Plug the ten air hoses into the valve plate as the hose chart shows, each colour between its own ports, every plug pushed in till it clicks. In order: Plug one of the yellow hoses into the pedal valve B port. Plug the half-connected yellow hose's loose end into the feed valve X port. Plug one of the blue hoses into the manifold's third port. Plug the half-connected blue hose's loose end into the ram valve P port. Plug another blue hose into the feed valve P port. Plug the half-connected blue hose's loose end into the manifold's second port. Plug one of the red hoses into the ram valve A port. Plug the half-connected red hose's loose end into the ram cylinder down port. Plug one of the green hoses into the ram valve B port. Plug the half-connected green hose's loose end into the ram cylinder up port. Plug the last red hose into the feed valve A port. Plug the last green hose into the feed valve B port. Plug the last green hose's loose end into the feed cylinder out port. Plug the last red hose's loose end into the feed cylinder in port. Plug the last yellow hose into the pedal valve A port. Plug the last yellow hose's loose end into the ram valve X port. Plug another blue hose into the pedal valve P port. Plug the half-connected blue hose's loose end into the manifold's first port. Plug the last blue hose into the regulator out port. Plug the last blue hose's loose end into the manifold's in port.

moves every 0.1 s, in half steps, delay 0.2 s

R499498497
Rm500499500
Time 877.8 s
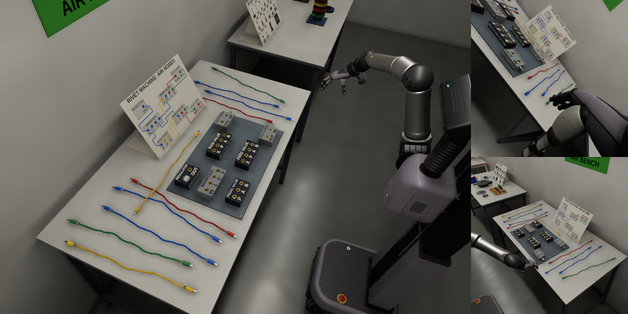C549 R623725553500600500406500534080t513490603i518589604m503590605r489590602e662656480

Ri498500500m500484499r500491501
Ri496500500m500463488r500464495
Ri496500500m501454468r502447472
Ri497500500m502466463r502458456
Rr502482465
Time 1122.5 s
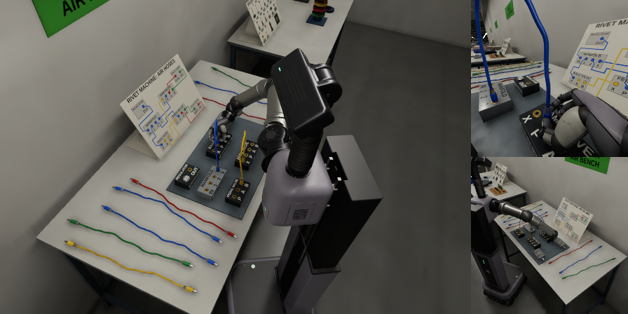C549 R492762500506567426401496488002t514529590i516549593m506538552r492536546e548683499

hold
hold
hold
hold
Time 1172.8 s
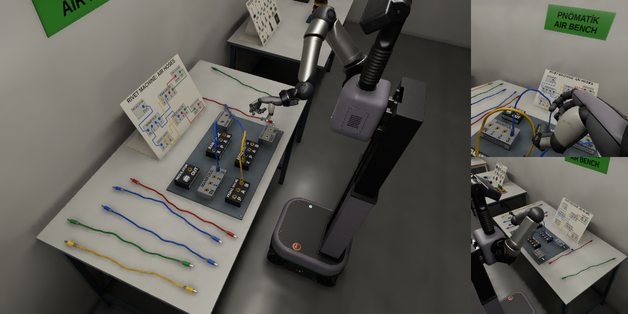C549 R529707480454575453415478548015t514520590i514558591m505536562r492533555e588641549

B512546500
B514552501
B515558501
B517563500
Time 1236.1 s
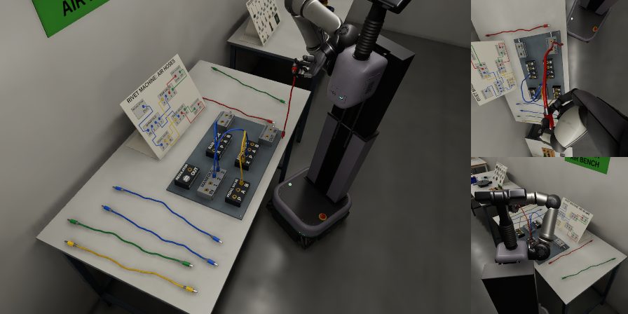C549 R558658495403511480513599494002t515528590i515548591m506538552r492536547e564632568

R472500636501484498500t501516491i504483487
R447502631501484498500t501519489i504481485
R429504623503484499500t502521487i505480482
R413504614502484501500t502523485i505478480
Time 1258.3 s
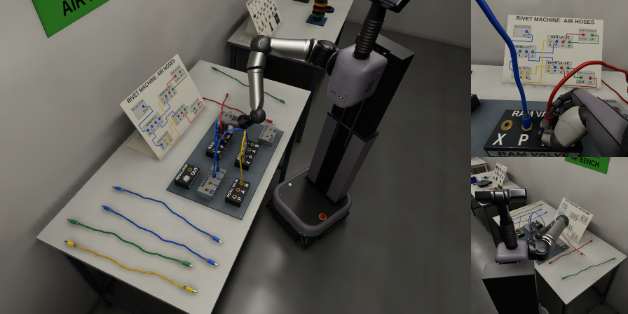C549 R495763509450571450429501571003t514527590i515549592m506537562r492534555e536681566

Rm500500497r500500498
Rt504526481i506475478m500500497r500500498
Rr500500498
Rm500500497r500500498
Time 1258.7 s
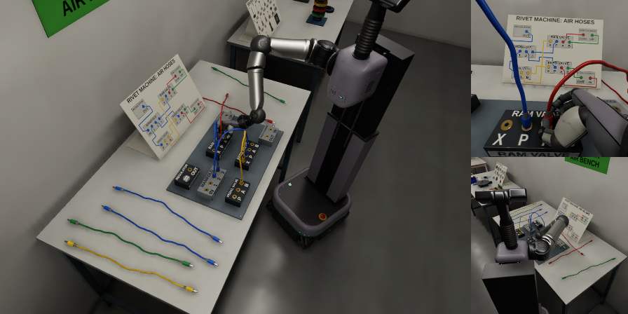C549 R495763509450571450429501571002t515528590i515549592m506537558r492534552e536681566

hold
Rm500500498r500500498
Rm500500498
R503502499502500501500
R502506501502500504500m500501498r500501498
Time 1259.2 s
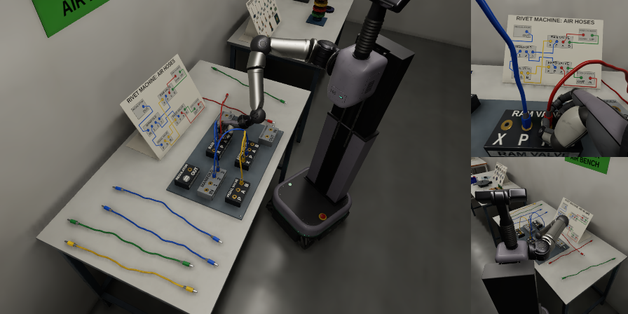C549 R495763509450571450429501571002t515528591i515549592m506537555r492534549e536681566

R503510502504500505500
hold
hold
Ri506474477r500501499
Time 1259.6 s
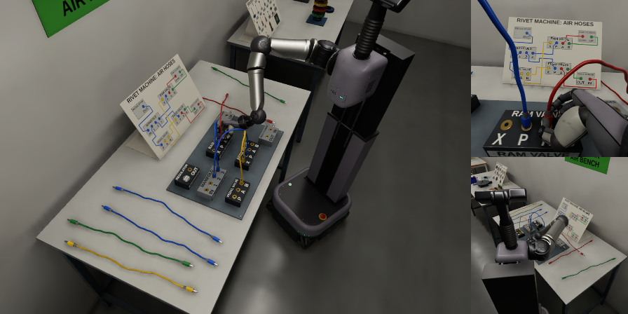C549 R495763509449570451429498571002t516529590i516549592m506538553r492535547e536681565

hold
hold
hold
hold
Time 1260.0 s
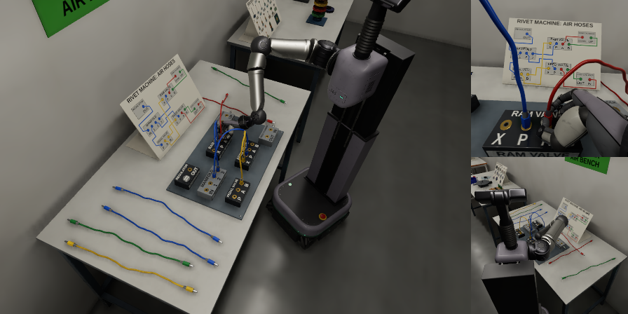C549 R495763509449570451429498571002t516529590i516549592m506538553r492536546e536681565

hold
R503516502501516498500
R503522502501530498500
R506524501501544498500
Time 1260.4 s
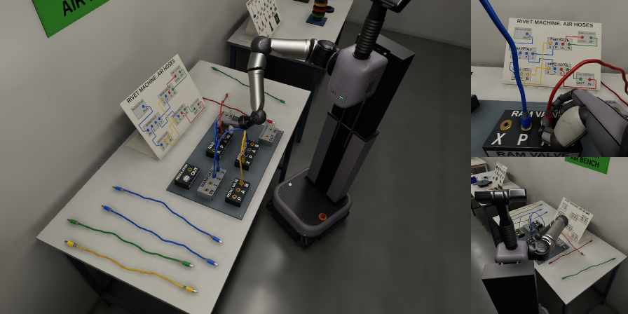C549 R495763509447570453432498573002t517529590i516549592m506538553r492536546e536681564

R504522500501548498500
R503520499501550498500
R503520499501544498500
R502518501501518498500
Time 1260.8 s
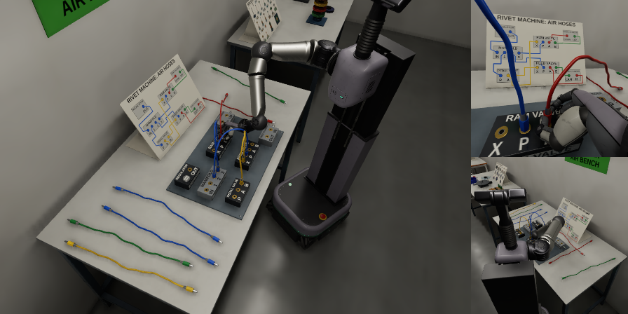C549 R495764509437570466451498587002t518529590i516549592m506538553r492536546e536685557

R502518501501488498500
R501518503499464497500e494498538
R501518503499456497500e494496543
R501518503502466497500
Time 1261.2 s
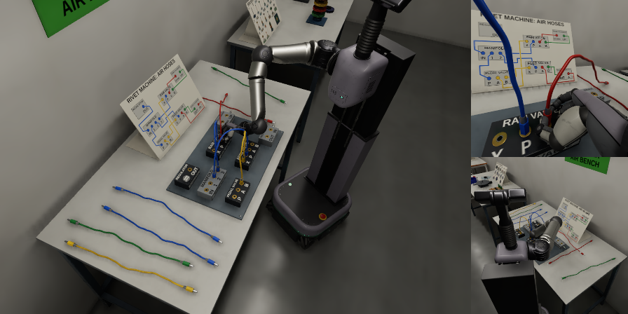C549 R495764509436570467452497588002t519529590i516549592m506538553r492536546e536685556

hold
hold
hold
hold
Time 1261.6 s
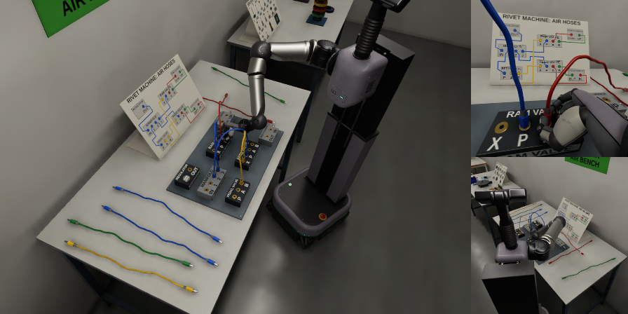C549 R495765509442571459440497580002t519529590i515549592m506538553r492536546e536684561

R502516501498486499500
R499520502500474500500
R499522502501474498500
hold
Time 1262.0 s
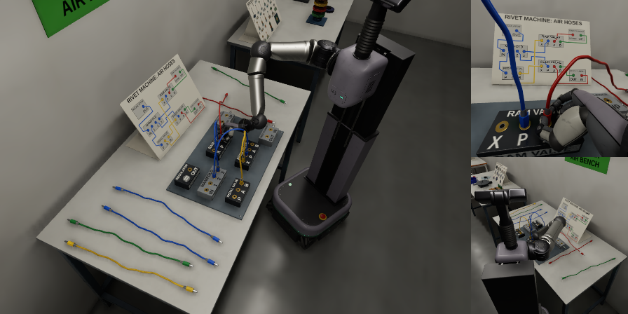C549 R495765509445570454434497575002t519528590i515549592m506538553r492536546e536684562

hold
Ri506475480
hold
hold
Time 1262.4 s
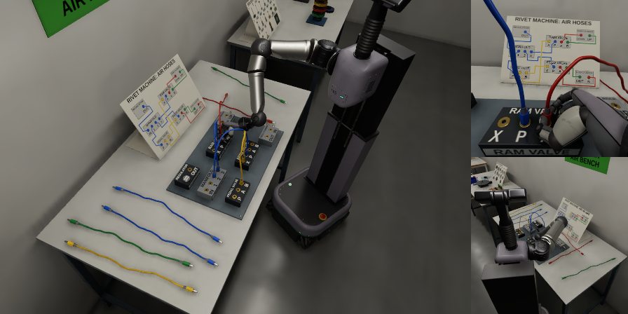C549 R495765509447570452430497572002t520528590i515549591m506538553r492536546e536683564

R503510499499500497500t499514492i503485492
R501502498500500500500t499500500i500499500
R501498498t500498500i500501500
R503494499t500497500i500503500
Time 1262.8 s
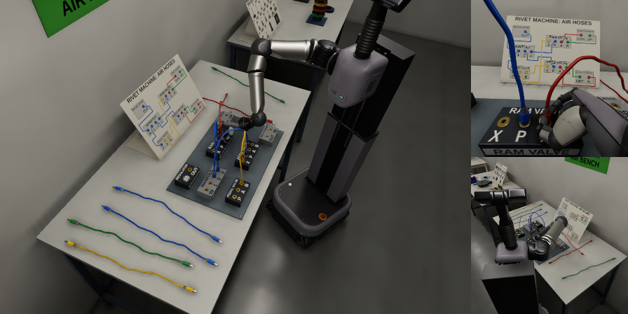C549 R495765509448570452430497572003t520527590i515549592m506538553r492536546e536683564

R515492511t500497500i500504500
R527490521501502503500t498493500i499508500m500499502r500499502
R539488520508502509500t496494500i499508500m500499506r500498505
R543486509518500517500t495496500i499505500m500498506r500498505
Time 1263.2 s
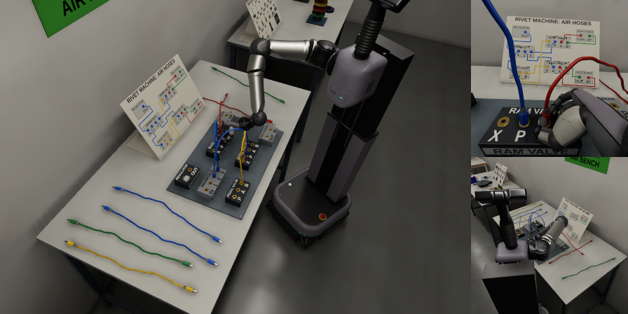C549 R496765511447570452430497572010t520523590i515554591m506538553r492536547e536682565

R542486499524500523500m500500505r500499505
R536488493524500523500t498500500m500500504r500500504
R525492493516500516500t499500500r500500503
Rr500500502
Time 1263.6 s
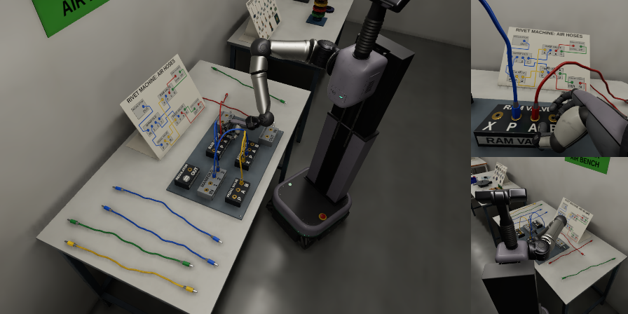C549 R503762512440569460432482571015t515519590i514559592m506536560r492534553e536682560

Rt499500500
hold
hold
R504482509504498500500
R506468522510492499500
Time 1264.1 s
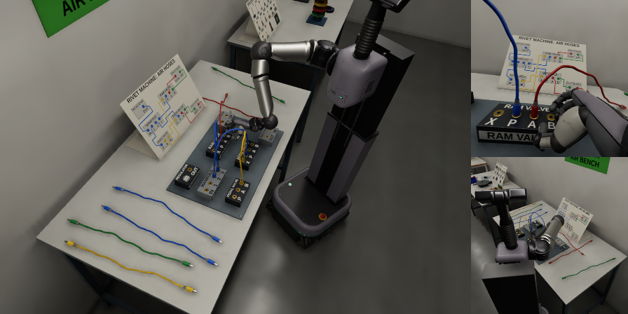C549 R504762512437568462432477570015t514520590i514559592m506536562r492534555e536683558

R509458549517482498500
R511460573523470500500
R512470599527462502500
R513480614527460502500
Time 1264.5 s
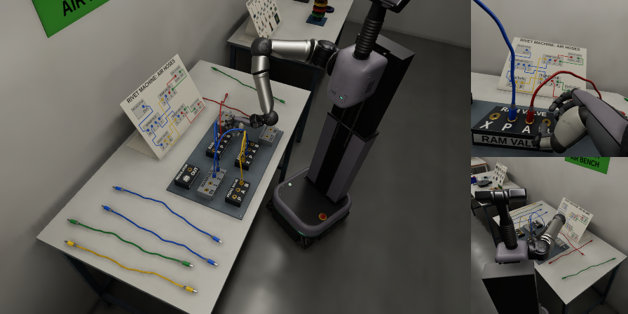C549 R505758516440571463428473564015t514520590i514559591m506536562r492534555e537676565

R510488622526460503500
R508494625529464503500
R506498629530468501500
R502500631533474499500
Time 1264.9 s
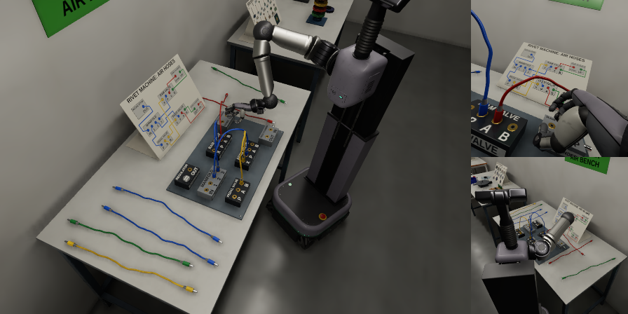C549 R506754538449576461416463538015t514520590i514559592m506536562r492534555e540667582

R497498632537482496500
R493498632540488491500
R487496629544496488500
R485496625545502482500
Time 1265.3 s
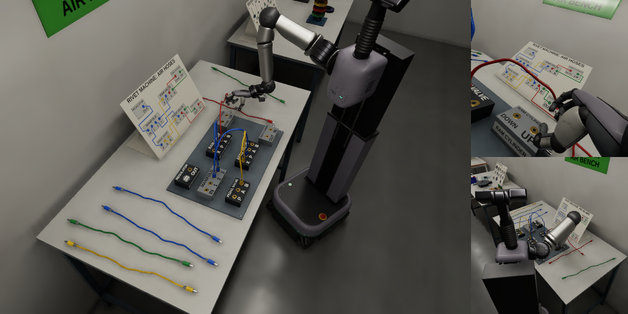C549 R506754557454583468411459520015t514520590i514559592m506536562r492534555e546657589

R482496619547506479500
R481498612550510474500
R480498602550512469500
R481500593551514465500
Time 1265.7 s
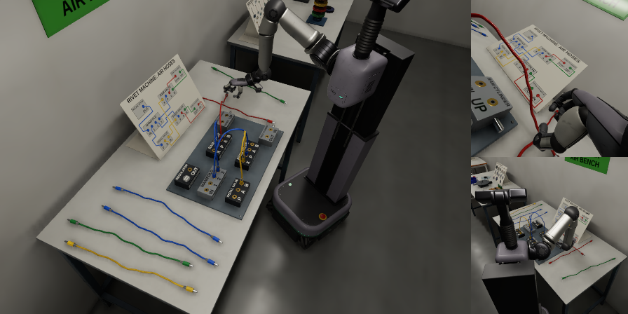C549 R504755581465593495407466510015t514520590i514559591m506536562r492534555e549649583

R481502581550516462500
R481504568548516461500
R487508546545514462500
R491514527539510465500
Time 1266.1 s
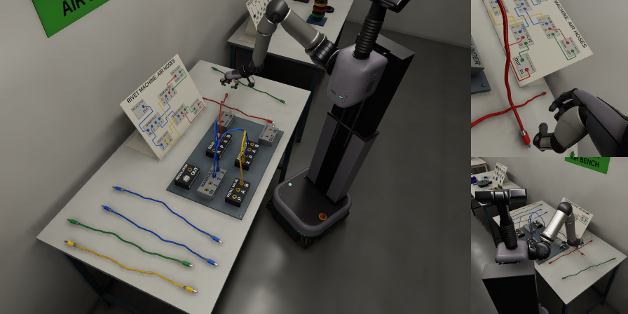C549 R501755596483596520402481510015t514520590i514559592m506536562r492534555e549647569

R497524510529506473500
R499530502518502481500
R501526498
hold
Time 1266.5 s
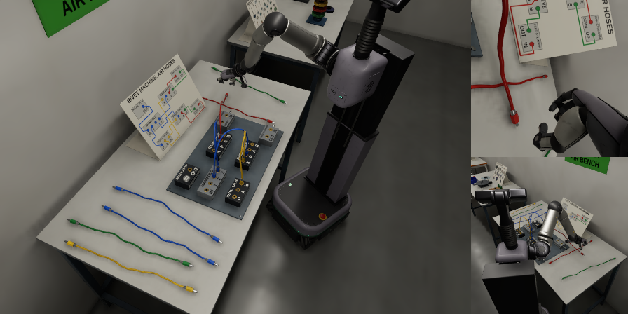C549 R500758601502591541401497513015t514520590i514559592m506536562r492534555e546655553

R503504499
hold
hold
R503518499499498502500
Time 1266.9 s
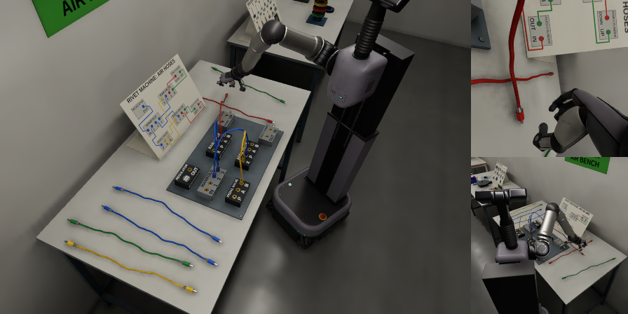C549 R500761601505590543401500513015t514520590i514559592m506536562r492534555e545657551

R501540498497498501500
R501556498496496500500
R498556499
R501550498497498501500
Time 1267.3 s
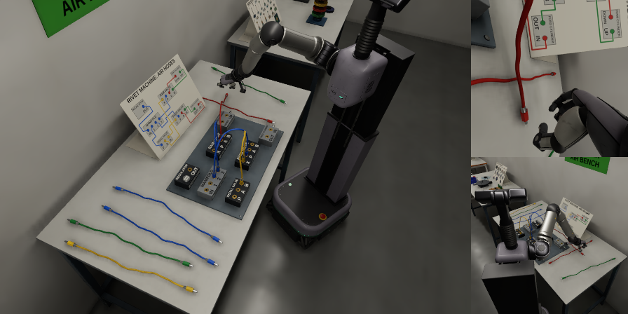C549 R500766601505591542401500512015t514520590i514559592m506536562r492534555e543660553

R501544498
R504534498
R503526499
R503516499
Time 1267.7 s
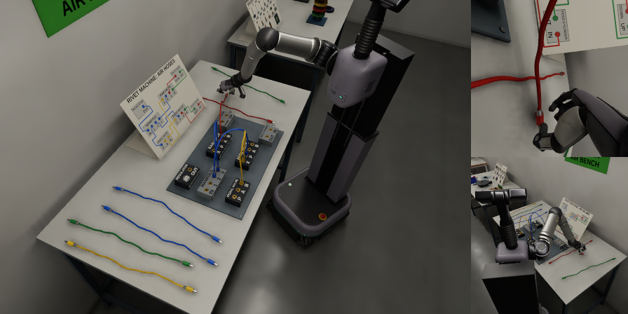C549 R500775601504591541401500511015t514520590i514559592m506536562r492534555e540667554

hold
R501500498
hold
hold
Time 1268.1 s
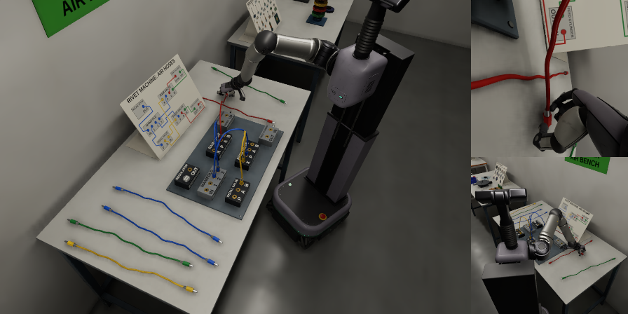C549 R500776601504591541401500511015t514520590i514559592m506536562r492534555e539669554

hold
R501496498t500504500i500496500
R501494498t501505500i501495500
Ri501495500
Ri500495500
Rt500502500i500495500m499500501
Rt500502500i501495500
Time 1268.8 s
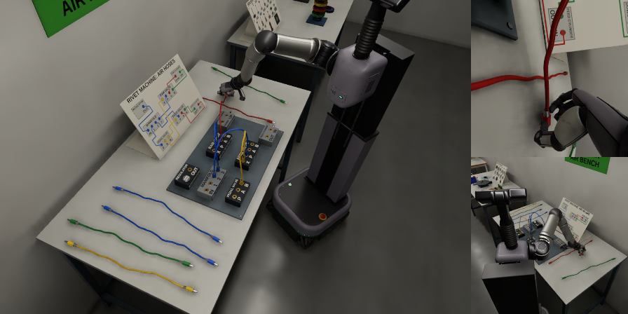C549 R500776601504591541401500511008t515524590i515553592m506536562r492534555e540669554

Rt500503500i501495500
Rt499500500i500499500
Rt501509495i502491494m500500499r500500499
Rt502519488i504482486m501500497r500500497
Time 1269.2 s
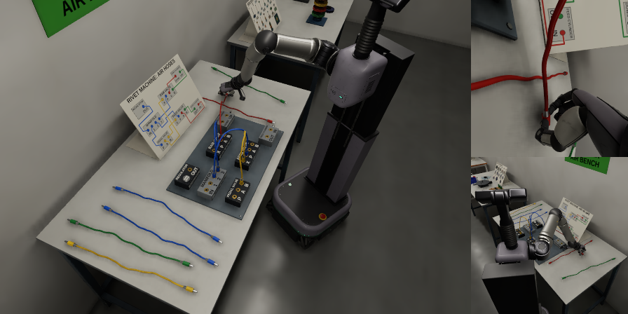C549 R500776601504591541401500511004t515526591i516549592m505536562r492534555e540669554

Rt504525482i505477480
Rm500500497r500500498
Rt504526482i506476480m500500497r500500498
Rr500500498
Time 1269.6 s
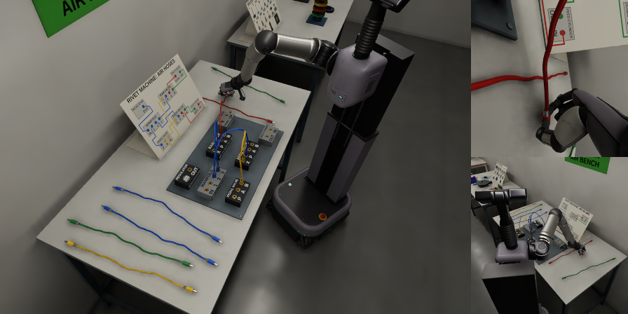C549 R500776601504591541401500511002t515527590i516548591m506536559r492534552e540669554

Rt503526481i506475479m500500497r500500498
hold
Rt503526480m500500497r500500498
R503488499
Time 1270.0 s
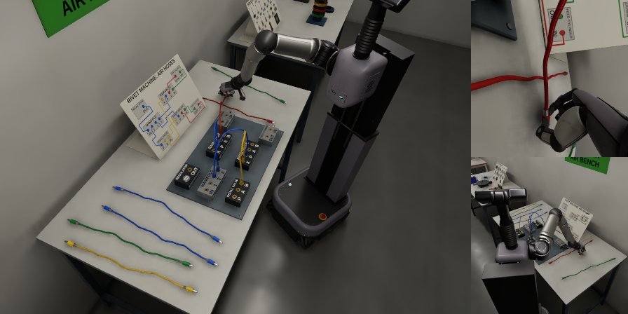C549 R500776601504591541401500511002t516528591i515548592m505536556r492534550e540669554

R503468499
R502438497498502503500m500501499r500501499
R501410491497504510500
R499398481489512519500
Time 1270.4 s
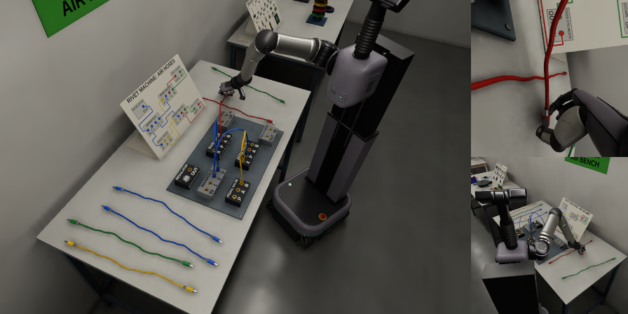C549 R500772601504591541401500511002t516528591i515548592m505537554r492534548e541665554

R498404468478520526500m500501499r500501499
R496420456467526529500
R494438446461530531500
R495452437457532530500
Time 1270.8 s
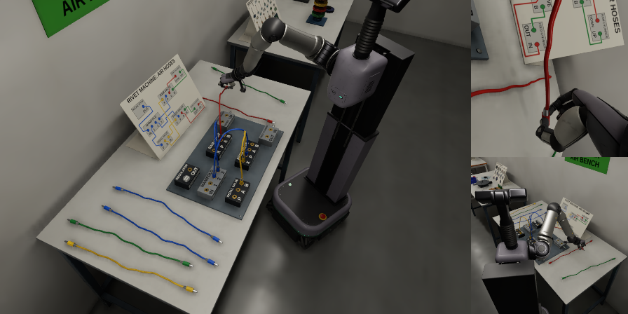C549 R499758597497594533402490518003t516528591i515548592m505538553r492535548e548651555

R497464429455534529500
R498474425455534529500
R501482419455532529500
R502490418455528529500
